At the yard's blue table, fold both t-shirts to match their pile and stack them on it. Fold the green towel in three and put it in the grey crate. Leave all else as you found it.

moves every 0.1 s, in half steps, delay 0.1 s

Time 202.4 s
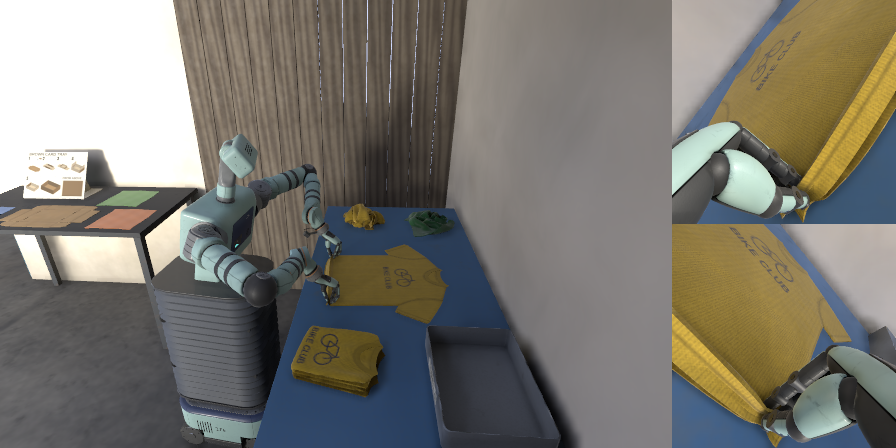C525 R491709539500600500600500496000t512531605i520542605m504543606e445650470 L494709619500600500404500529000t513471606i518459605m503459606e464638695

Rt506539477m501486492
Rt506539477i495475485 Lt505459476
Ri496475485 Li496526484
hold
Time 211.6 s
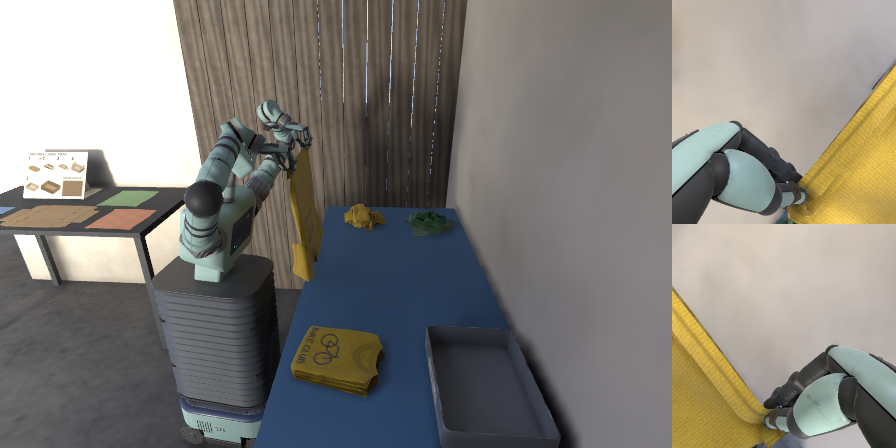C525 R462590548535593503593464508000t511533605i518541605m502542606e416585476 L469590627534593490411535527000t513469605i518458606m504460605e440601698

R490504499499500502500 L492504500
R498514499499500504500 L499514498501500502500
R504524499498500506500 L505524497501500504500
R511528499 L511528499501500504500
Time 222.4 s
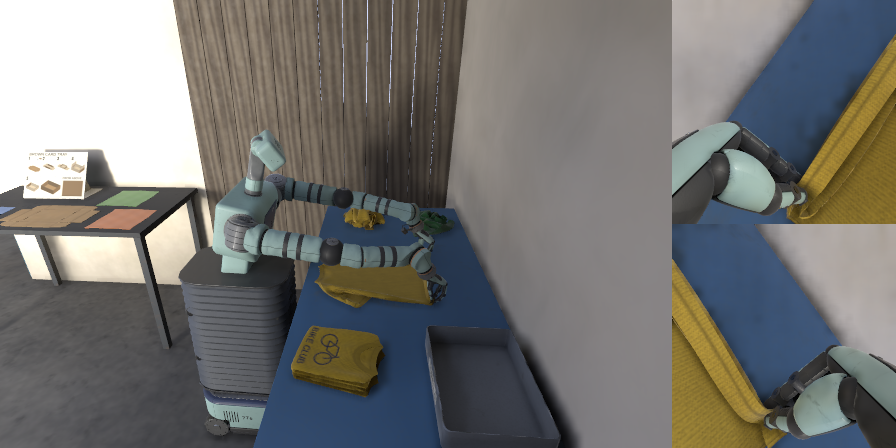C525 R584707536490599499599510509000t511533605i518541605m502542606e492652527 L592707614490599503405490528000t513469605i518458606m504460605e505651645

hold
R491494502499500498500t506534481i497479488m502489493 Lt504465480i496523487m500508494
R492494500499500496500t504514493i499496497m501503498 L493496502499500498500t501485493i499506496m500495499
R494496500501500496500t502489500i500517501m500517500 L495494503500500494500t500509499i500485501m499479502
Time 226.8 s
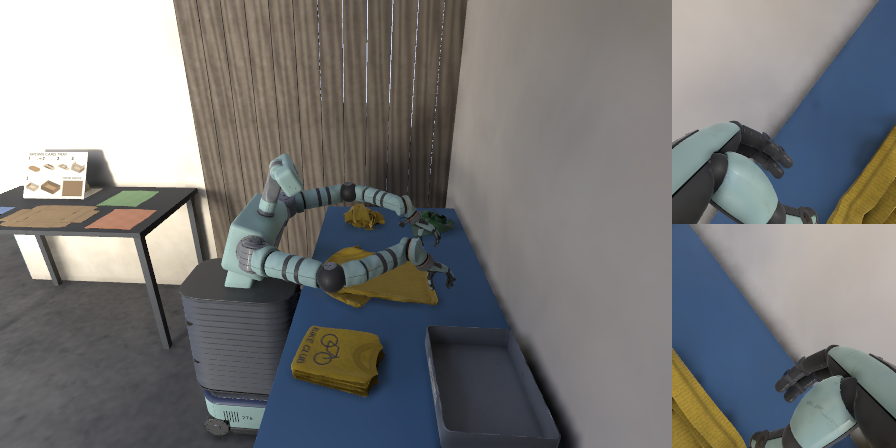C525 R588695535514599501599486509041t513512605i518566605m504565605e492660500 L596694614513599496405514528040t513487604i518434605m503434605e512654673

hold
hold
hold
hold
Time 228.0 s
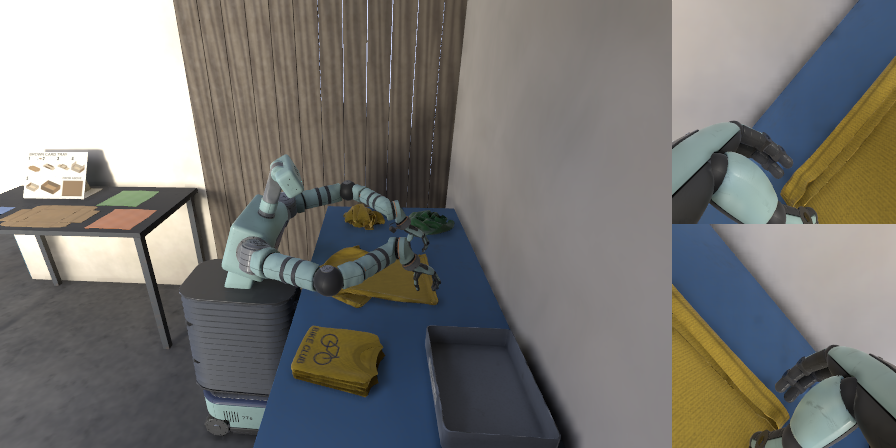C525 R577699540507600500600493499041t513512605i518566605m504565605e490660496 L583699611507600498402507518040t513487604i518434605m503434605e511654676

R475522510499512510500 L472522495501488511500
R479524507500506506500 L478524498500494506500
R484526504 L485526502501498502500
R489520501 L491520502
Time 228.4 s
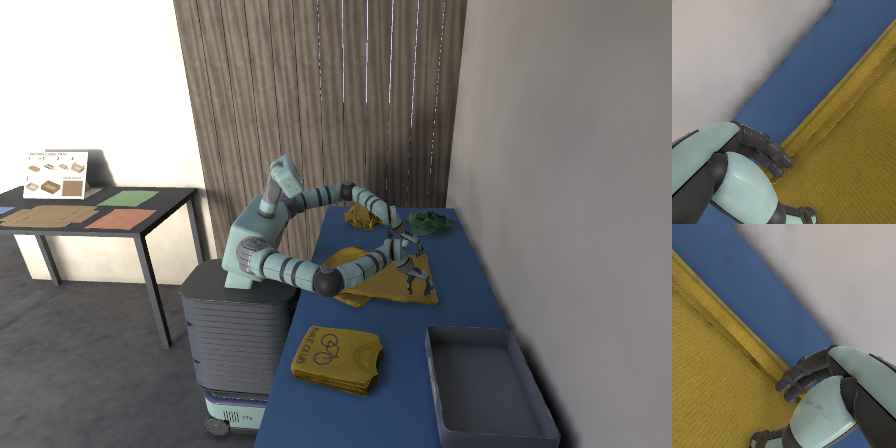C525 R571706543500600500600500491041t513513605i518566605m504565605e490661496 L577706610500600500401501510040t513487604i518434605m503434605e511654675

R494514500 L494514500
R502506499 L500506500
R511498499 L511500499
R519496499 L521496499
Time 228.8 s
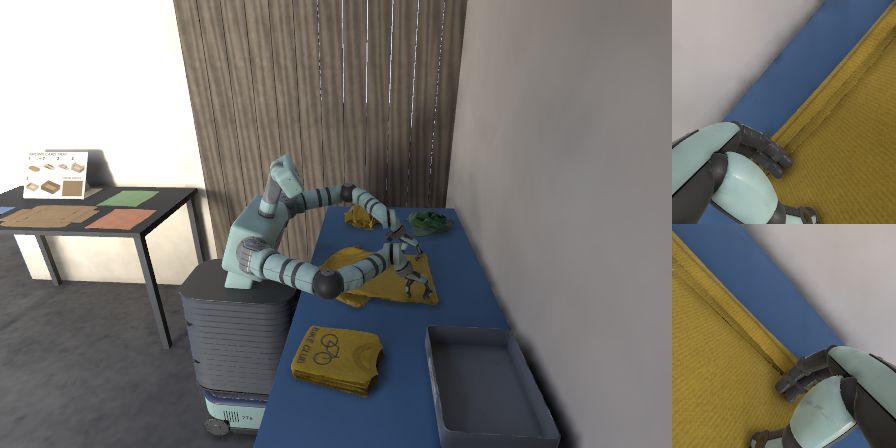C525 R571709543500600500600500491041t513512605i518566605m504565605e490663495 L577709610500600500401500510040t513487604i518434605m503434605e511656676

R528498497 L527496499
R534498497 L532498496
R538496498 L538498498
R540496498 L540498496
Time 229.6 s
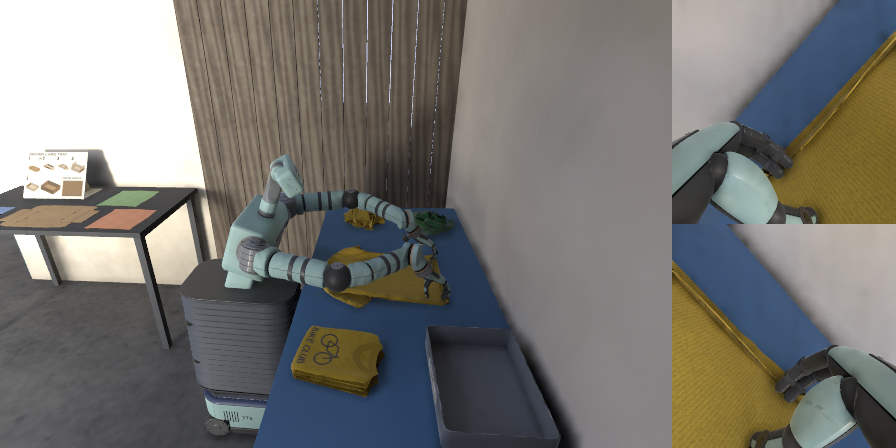C525 R588709541500600501600500491041t513512605i518566605m504565605e496665508 L593709609500600500401499510040t513487604i518434605m503435605e514659663

R530496498 L530496498
R521492498 L521494499
R513488499 L513488499
R506472500 L506472500
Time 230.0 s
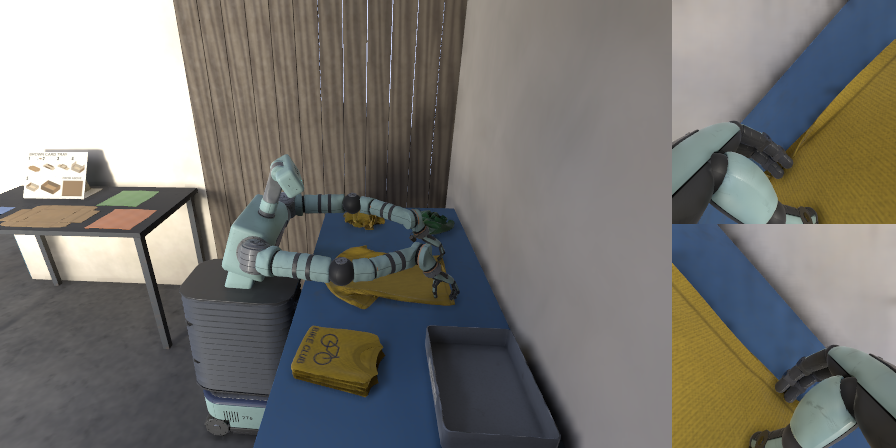C525 R594708540500600500600500491041t513512605i518566605m504565605e500665517 L600709608500600500401500510040t513487604i518434605m503435605e515661654

R502458499 L504458501
R500458500 L500458500
R498468501 L496468499
R496482501 L496482501
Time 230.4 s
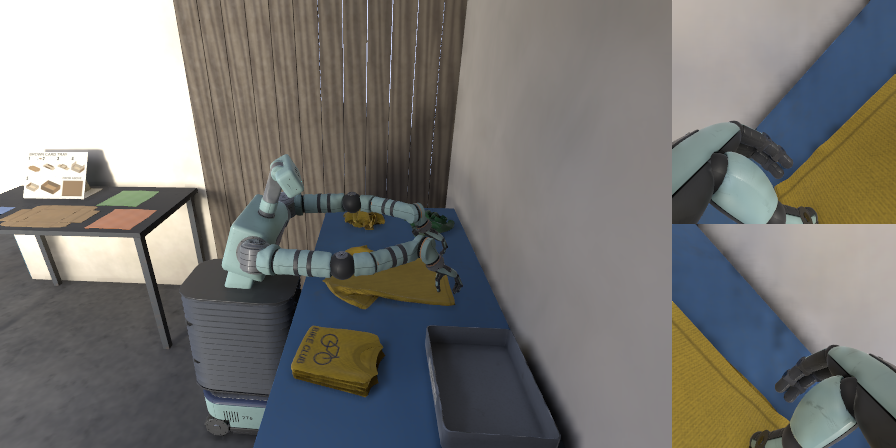C525 R596701540500600500600500491041t513512605i518566605m504565605e501662521 L602701608500600500401500510040t513487604i518434605m503435605e515658650

hold
hold
hold
hold
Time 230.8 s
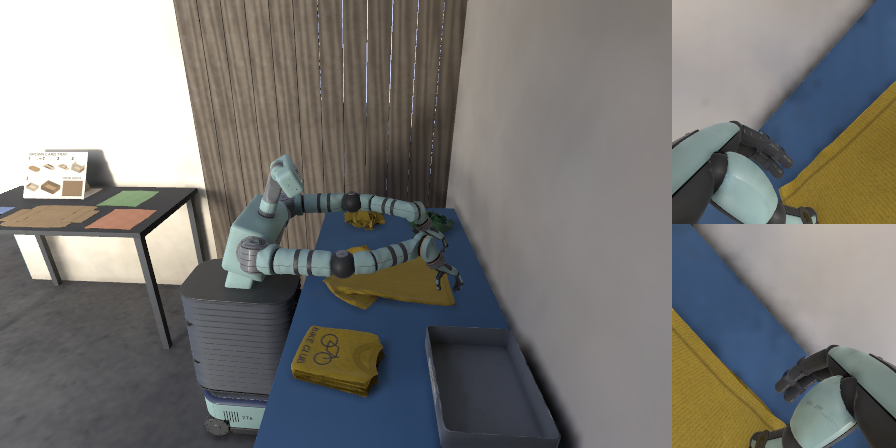C525 R596700540500600500600500491041t513512605i518566605m504565605e501661521 L602700608500600500401500510040t513487604i518434605m503435605e515658650

hold
L493498502
hold
hold
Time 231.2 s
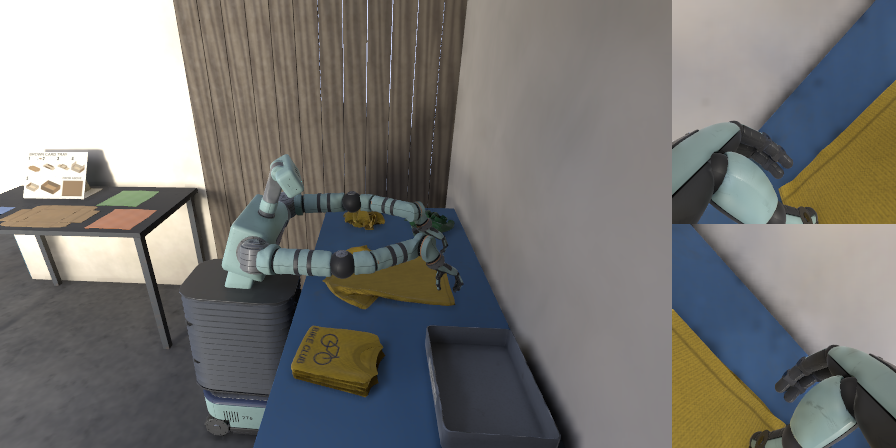C525 R596700540500600500600500491041t513512605i518566605m504565605e501661521 L602700608500600500401500510040t513487604i518434605m503435605e515658650

hold
R475490499500498500500t500506500i500495500m500495500 L476490510500504500500t500494500i500505500m500505500
R455484496500494500500i500490500m500490500e485494442 L457484519500506500500t500490500i500510500m500510500
R436478493500490500500i500493500m500496500 L440478529500510500500t501491499i500505500m500503500
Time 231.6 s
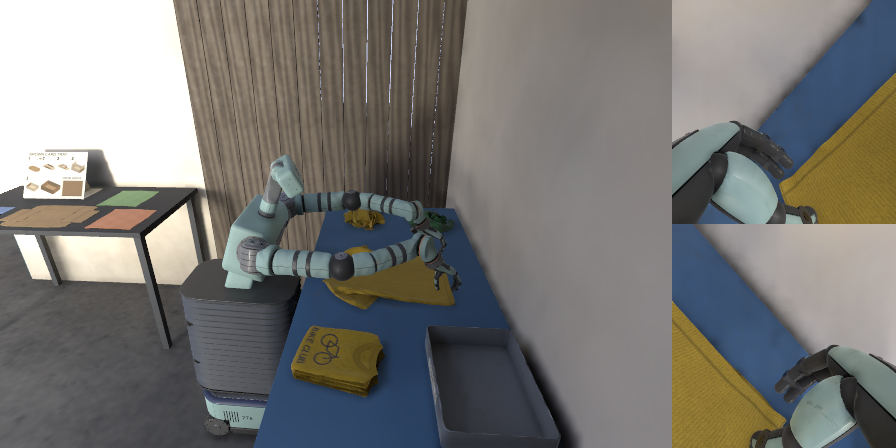C525 R593699540500600500600500492036t513515605i518564605m504563605e500661518 L599700609500600500401500512036t513485604i518436605m503437605e515657654

R422476491500488500500t500505500i500495500m500496500 L427476534500514500500t500499500i500501500m500501500
R415480491502488501500t500505500i500497500m500497500 L422478535499514502500t500498500i500503500m500503500e476478589
R415484491501488502500t500502500i500499500m500499500 L422484535499514502500t500492499i500507499m500505499e475484578
R417488492501488502500t500509498i500493499m500497500 L423488533499514502500t502478493i499516496m500509498e472492571
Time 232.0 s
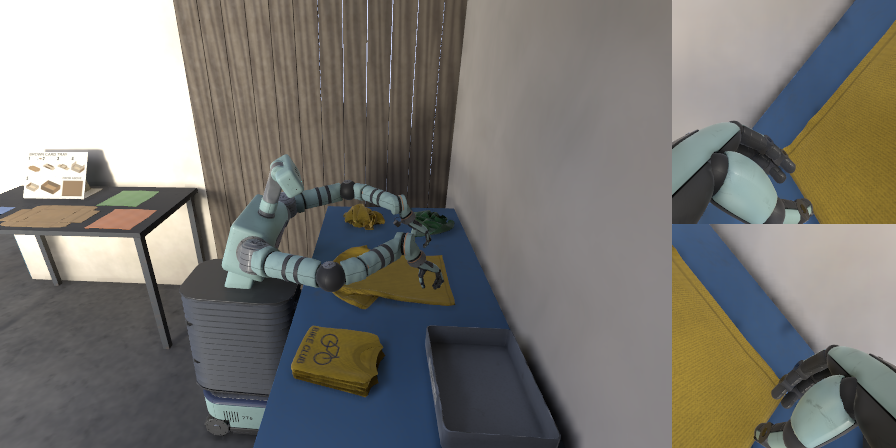C525 R577695538501600500600499500024t513520605i518557605m504557605e492658499 L584696616501600500402501521025t513479604i518442605m503442605e511653675

R419490494501486502500t500502499i500499500m500499500 L423490533499514502500t500499500i500501500m500502500e469492566
R419492494499486502500t500510497i500494498m500497499 L421490530499516502500t500493498i500505499m500503499e467490561
R419492492499488502500t500498500i500502500m500500501 L422492528499516502500t499511503i501493502m500497501
R419494494501488502500t500498501 L422494528499514502500t499507502i500496501m500498501
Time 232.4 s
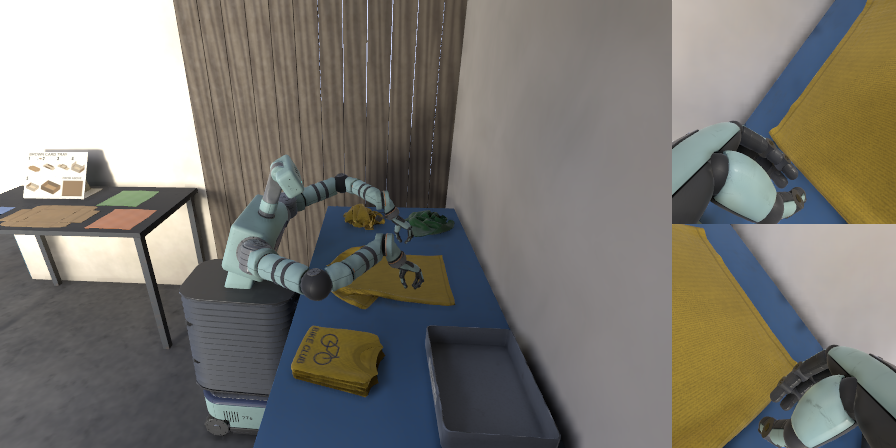C525 R560694537501600500599499510014t513527603i518552604m504555605e481656486 L568694623501600500405501532009t513469602i518449604m503447604e504650691

R421498495501486502500 L422496528499514502500
R421500495499486502500i500502501 L422502527499512502500
R420506497499488502500m500500499 L421506524501512502500
R420512497499488502500 L421510524501512502500
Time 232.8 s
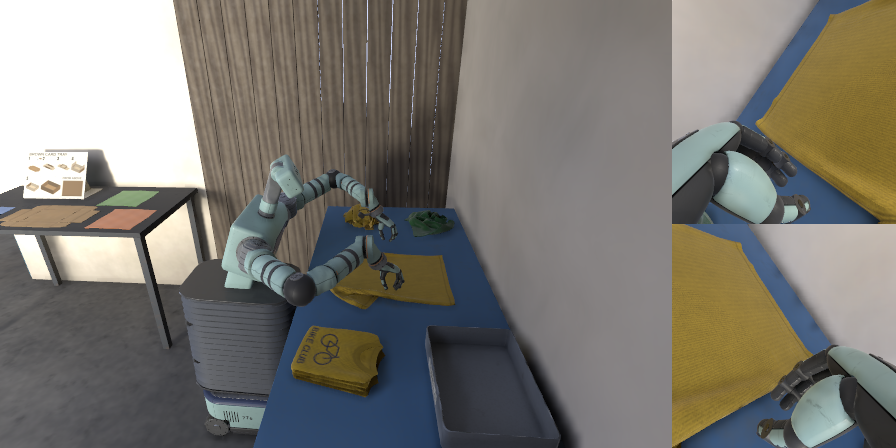C525 R543694536501600500598499519020t513523604i518555605m504556606e470654476 L551695629501600500409501541019t512476604i517445605m503444605e494648704

R421514495501488502500 L421514524499512502500
R422518495501488502500 L421518524499512502500
R426520498500488500500 L426520521499512502500
R440518500500490500500 L439518517499510502500
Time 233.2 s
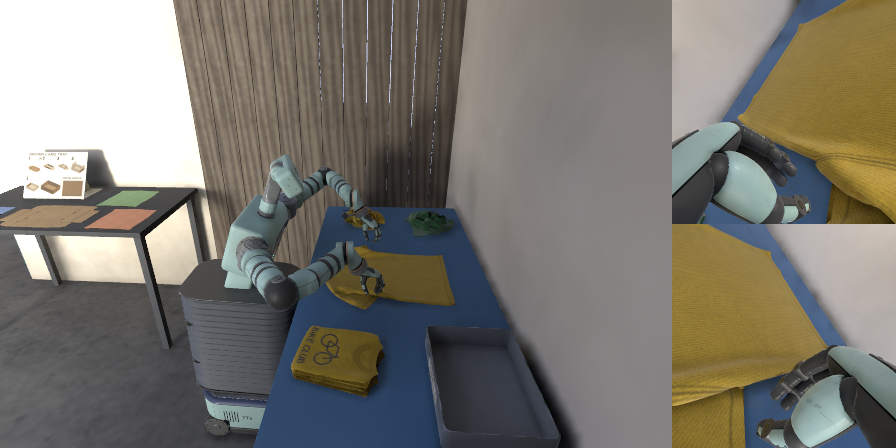C525 R526699535501600500596499528020t513523605i518556606m504556605e458653470 L534699635501600500413501549019t512477604i517445605m503444605e484647713

R459512499499494502500 L458512511
R478506498 L478504504501504502500
R492500500 L493500502502502501500
L498498499500500500500
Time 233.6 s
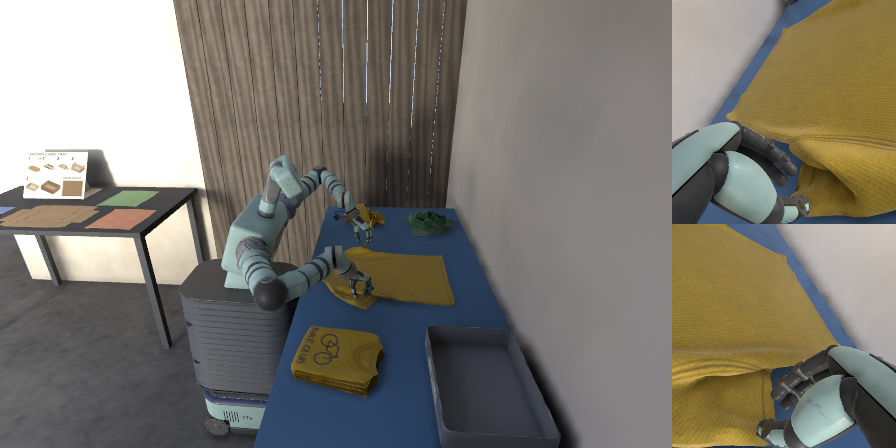C525 R518701535500600500595500531020t513523605i518556606m504556605e452651467 L527701637500600500415500553019t512477604i517445605m503444605e477647717

hold
hold
hold
R500498500 L500498500
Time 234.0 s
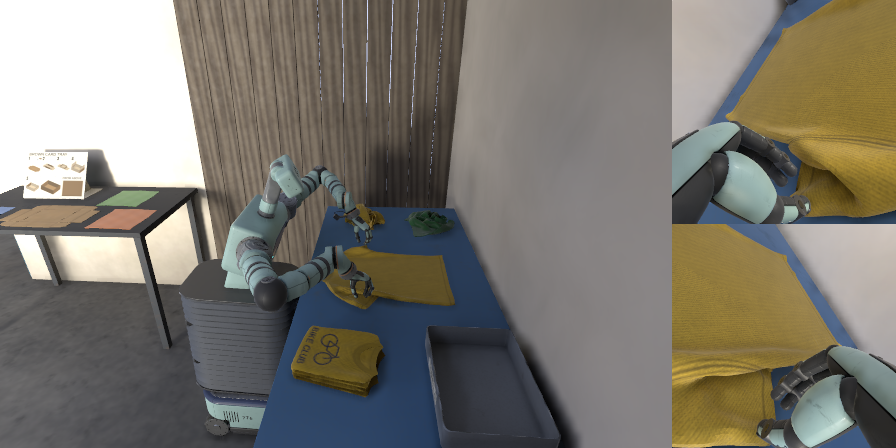C525 R518701535500600500595500531020t513523605i518556606m504556605e452651467 L527701637500600500415500553019t512477604i517445605m503444605e477647717

R502498501 L502498501
hold
L500496500
hold
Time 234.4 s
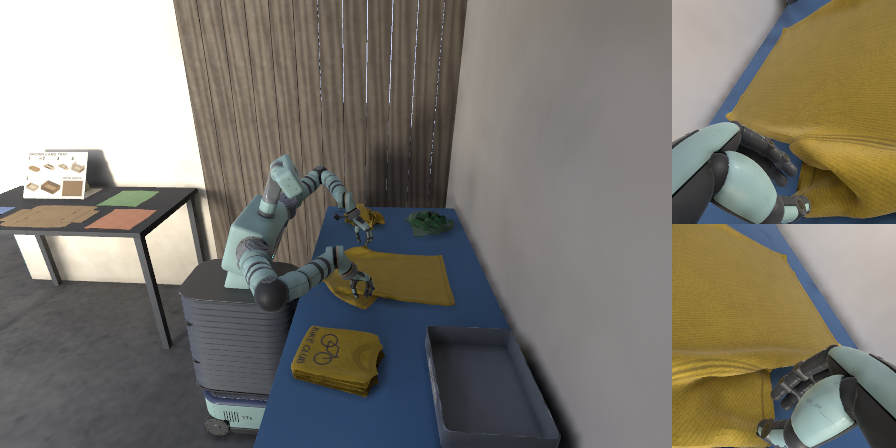C525 R519701535500600500595500531020t513523605i518556606m504556605e452652467 L527702637500600500415500553019t512477604i517445605m503444605e478647717

hold
R496510499 L496510499
R496522499 L496522499
R498526499 L496526499
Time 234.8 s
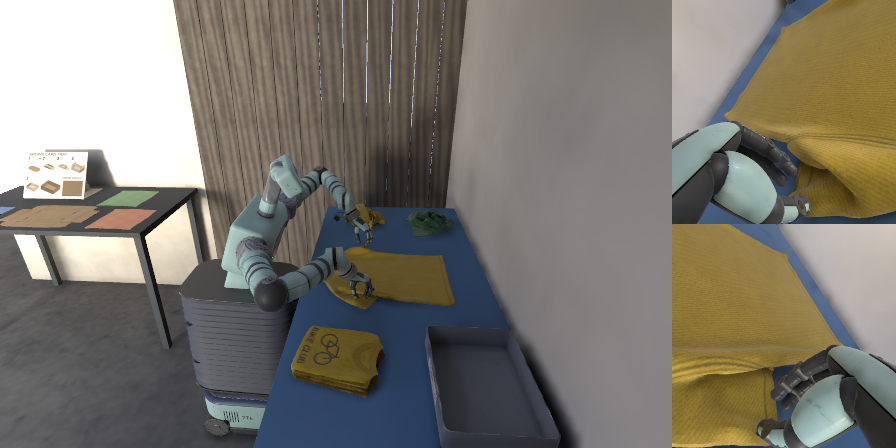C525 R519703535500600500595500531020t513523605i518556606m504556605e452652467 L527703637500600500415500553019t512477604i517445605m503444605e478648717

R498524501 L496526499
R496520501500498500500 L498520499
R496512499500500500500 L498512501
R497504497500508500500 L497504503500494500500
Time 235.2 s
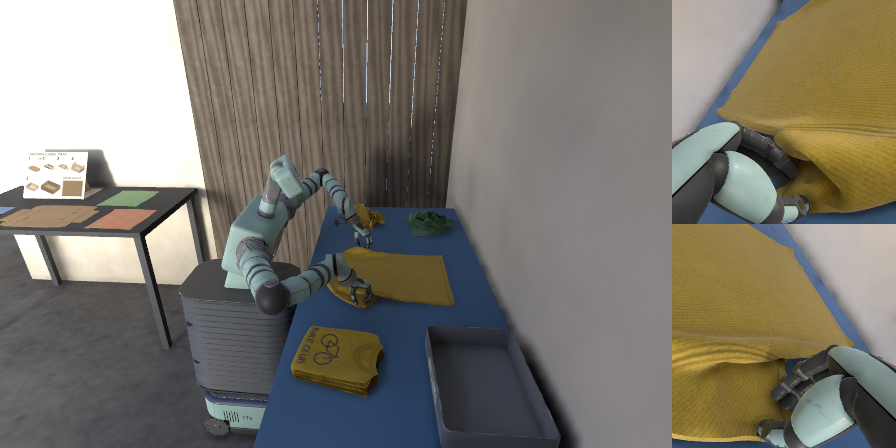C525 R518709535500600500595500532020t513523605i518556606m504556605e453655467 L527709637500600500415500553019t512477604i517445605m503444605e479650717

R495500496501514498500 L496500505500486500500
R489498489500518500500 L495500509500482500500
R482498483500520500500 L492498514500482500500
R479498478500522500500t499499500 L490498520500480500500
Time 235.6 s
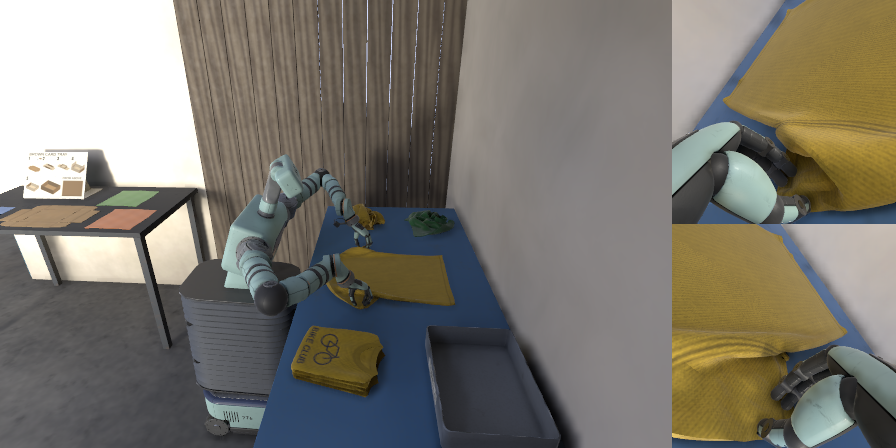C525 R517709533500600500598500521020t513524604i518556606m504556605e452655467 L526709638500600500410500544019t512477604i517445605m503445605e479651717

R476498475500522500500 L489498524500480500500
R474498472500522500500 L489498526502480501500
R475498470500522500500 L489498526502480501500i501499501
R476498473500522500500 L490498522500480500500
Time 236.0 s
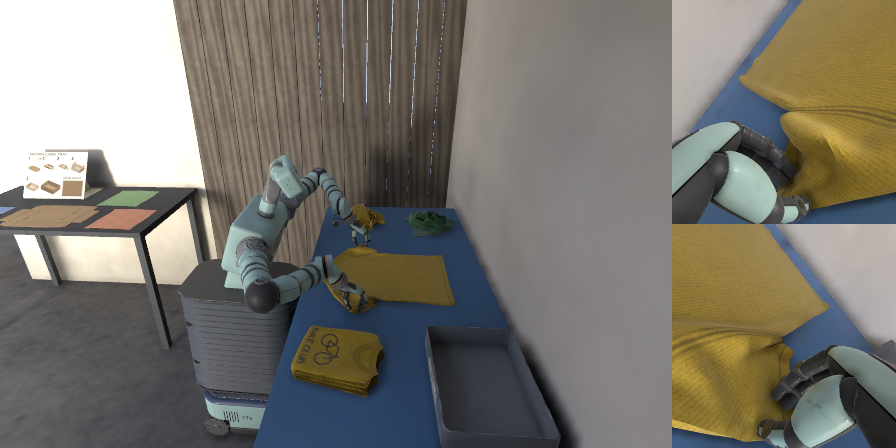C525 R512709528500600501600499506020t513523604i518556606m504556605e446652466 L525709643500600500405500531019t512477604i517445605m503445605e476649719

R479498478499522502500t500499500 L492498521500480500500
R486500484499522502500e499528496 L493500517500482500500
R489498489498520499500i500499499e501568490 L495500511500482500500e504500499
R494492490500514500500e502560492 L498492506502486501500e509494496
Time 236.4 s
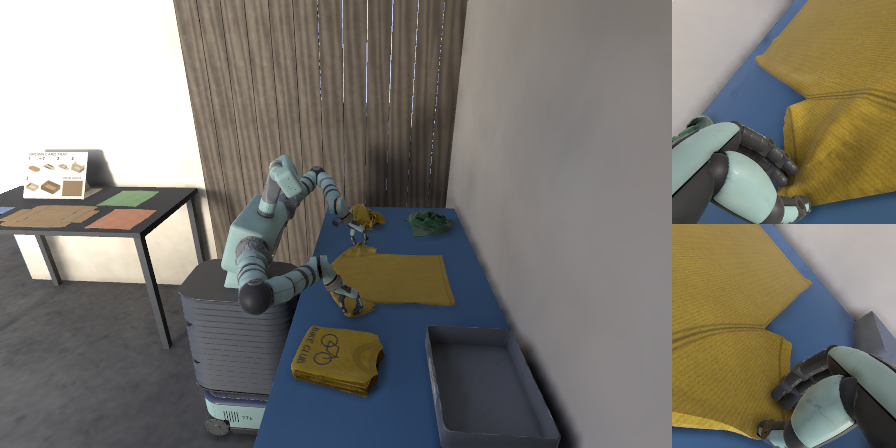C525 R508709523500600501599500487020t513523604i518556606m504556605e442652465 L523709647500600499401500515020t512477604i519444606m503445605e474648720

R502484494500508500500t499499500 L504484501i499501499
R511470497i500501500 L511470499500498500500
R517458498t499500500 L518458496
R518458496t500501500 L518458496
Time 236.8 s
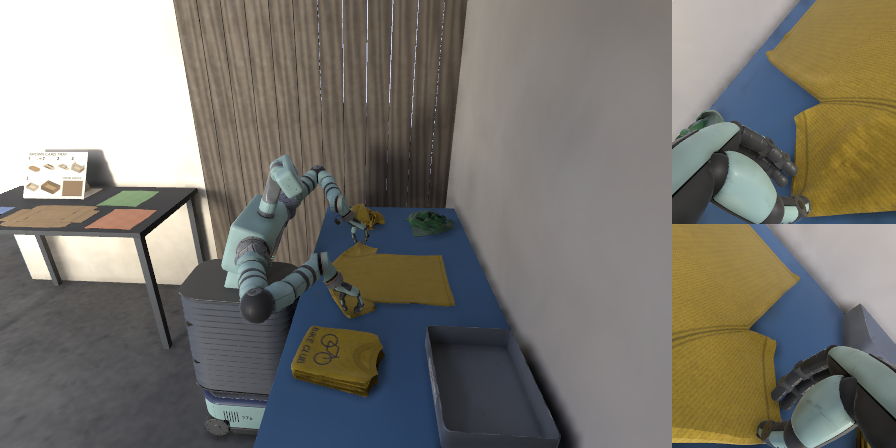C525 R510705521500600500598500482021t512522604i518555605m504556605e442658464 L525705648500600500400500510020t512477604i518445605m503444605e474647719

R513468497 L513468497
R507482498 L507480498
R500492500
hold
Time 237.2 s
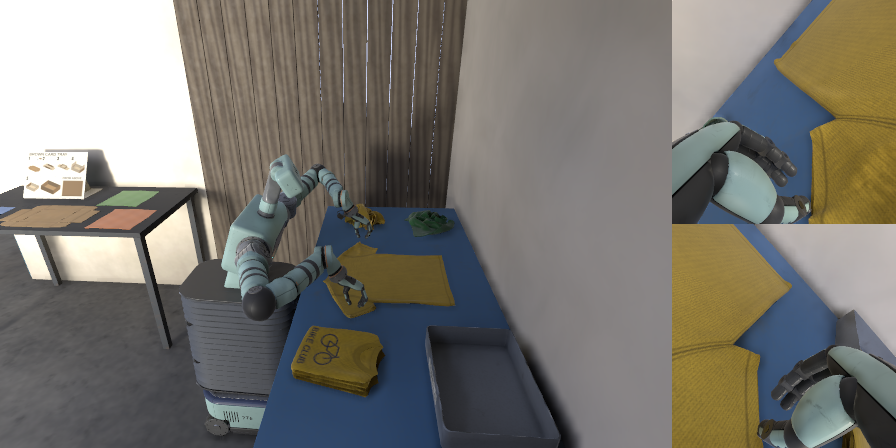C525 R512700521500600500598500482020t512523604i518556605m504556605e444657464 L528700647500600500401500510020t512477604i518445605m503444605e475645718

hold
R502492517500494500500t500497500i500503500m500502500 L514494495t500502500i500498500m500498500
R507488537500484500500t500496500i500504500m500504500 L530490489t500504500i500496500m500496500
R509486556500476500500 L545486485
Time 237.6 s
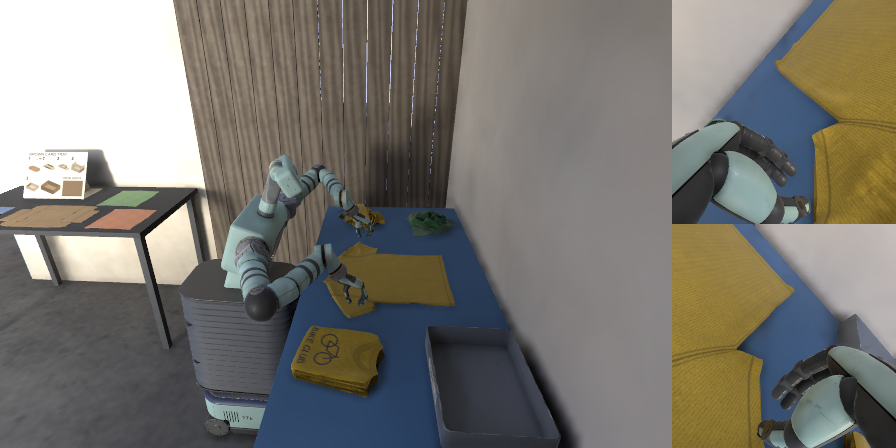C525 R513699524500600500599500486022t512522604i518557605m504557605e446657465 L530699646500600500401500510021t512478604i518444605m503444605e476645718

R510482571500472500500 L555484482
R510480577500468500500 L557484480
R510482577500468500500 L558486478501502498500
R508484577502468501500 L556486478
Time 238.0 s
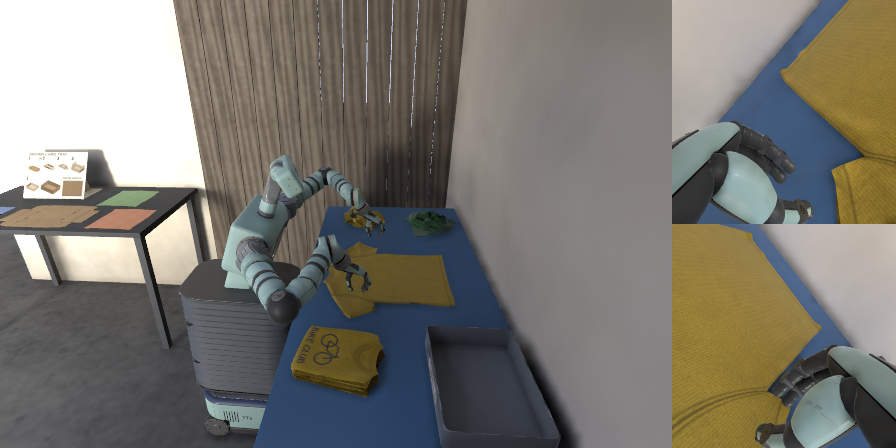C525 R516696539500600500600500508027t512520604i518560605m504560605e459664469 L542696642499600500401499510027t512481604i518441605m503441605e484647712

R508486577502468499500 L555488480
R508488579501468498500 L555488482
R508490579500470500500e561528552 L553490481
R508492579502470501500e556530555 L551492479499502498500
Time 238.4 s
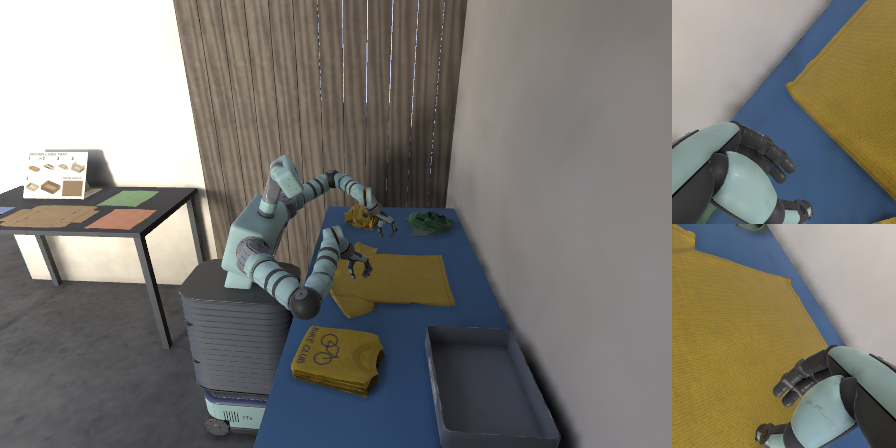C525 R518693556500600499595500532027t512520604i518560605m504560605e473668478 L555694637500600500401500511027t512481604i518441605m503440605e493649706

R508492579502468499500e551526555 L549492478
R506492578501468498500e548524559 L549494480
R506494578500468500500 L549494480500502500500
R506494578502468501500 L547494480
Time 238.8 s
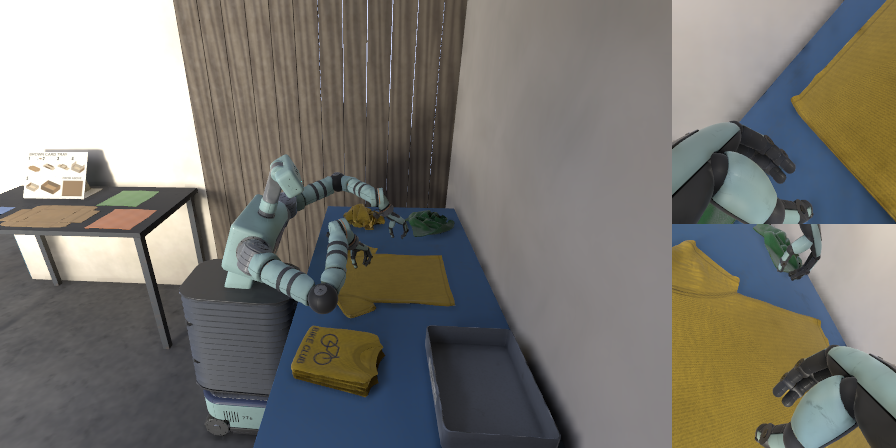C525 R520692574500600499584500554027t512520604i518560605m504560605e486673491 L567694633500600500401500512027t512481604i518441605m503440605e499651698

R506496578502470499500 L545496479
R506496578502470499500 L543498479
R506498578502470499500 L543500479
R506502578501472498500e524524571 L543500479
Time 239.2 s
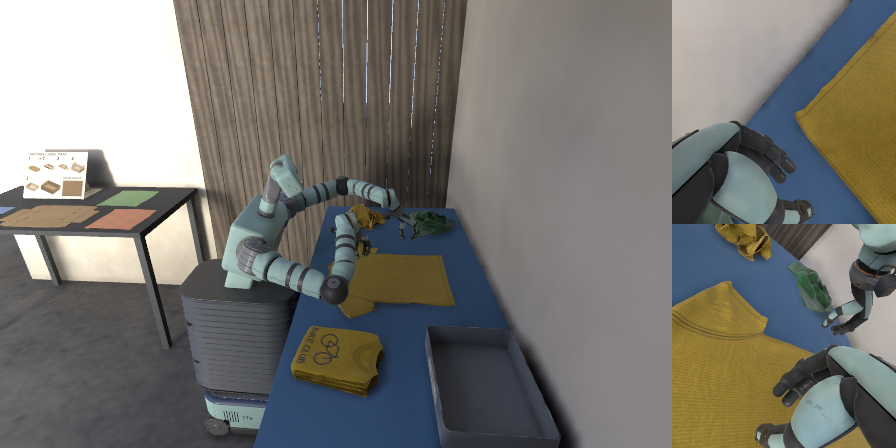C525 R522692592500600500569500572028t512520604i518560605m504560605e494675505 L578694628499600500401499513027t512481604i518441605m503440605e505652689

R503504580501472498500e521524574 L541502480
R501506579502472501500e515522573 L541504480e521508452
R501508579502472501500e511520573 L539506478
R501510581502472499500 L537506477
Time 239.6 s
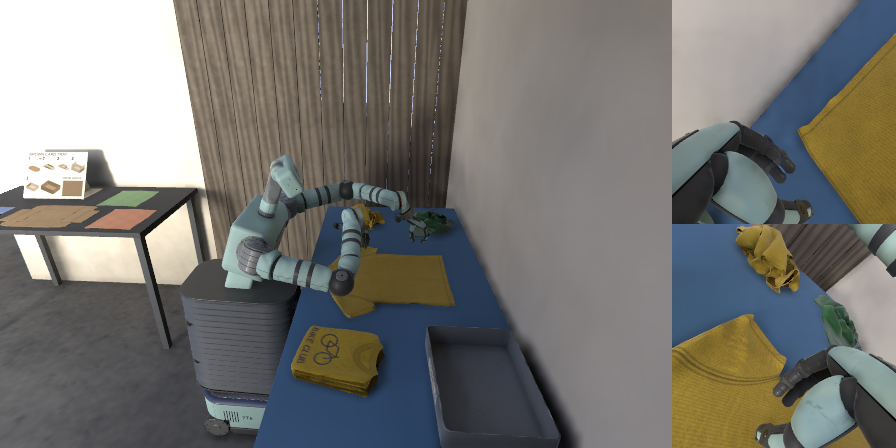C525 R524694610499600500552501586028t512520604i518560605m504560605e499679521 L588695623499600500401499513027t512481604i518441605m503440605e510654680

R499512581501472498500 L537510477
R499514581501472498500 L537512479
R499516581502472499500 L537512479
R499516581502472499500 L535514478
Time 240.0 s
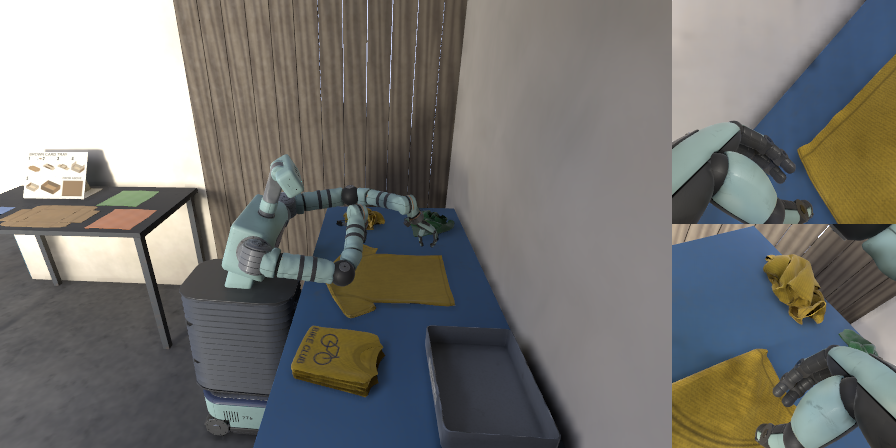C525 R524697628500600499532501595028t512520604i518560605m504560605e501680538 L597698619499600500401499513027t512481604i518441605m503440605e513657668

R499518579502474499500 L531516477
R498514562502480499500 L524512482
R497510541502486499500 L514506487
R499504518
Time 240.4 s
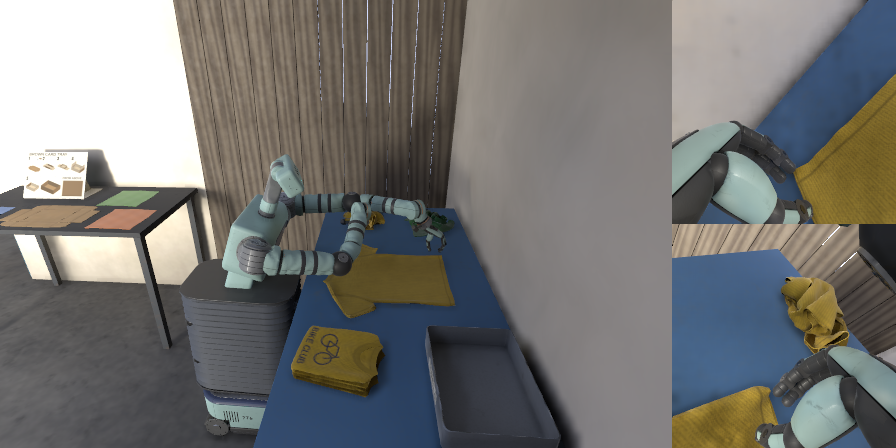C525 R524701644500600500514500599028t512520604i518560605m504560605e499680555 L604702615499600500401499513027t512481604i518441605m503440605e515660654

R499498504 L497496497
L494496498501500498500
hold
R499496498500500500500
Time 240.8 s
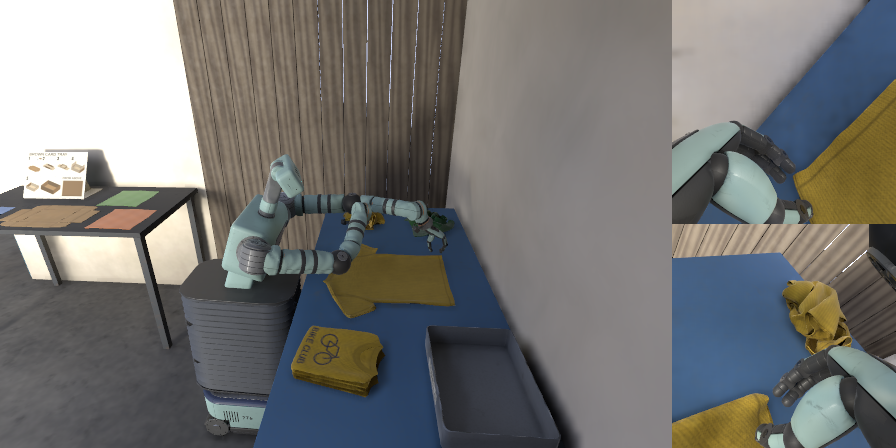C525 R524702645500600501513500599028t512520604i518560605m504560605e498681557 L604702614500600500401500513027t512481604i518441605m503440605e515660651

hold
R497496497
hold
L492496500
